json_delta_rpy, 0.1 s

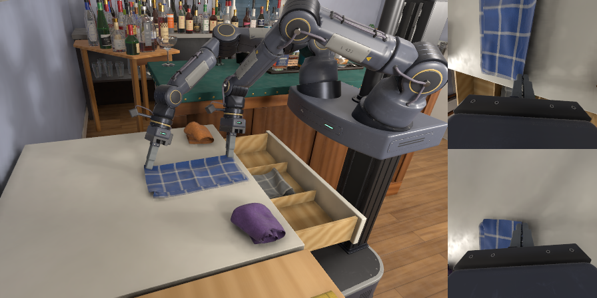R 720 -105 803, 40 34 -85, 7 -94 -34, 2. L 453 -82 803, 21 36 -91, -1 -93 -37, 2. Base. Camera 837 680 1301, -37 -79 -49, -91 41 4

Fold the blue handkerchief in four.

{"right": {"grip": 0.01}, "left": {"grip": 0.00}}
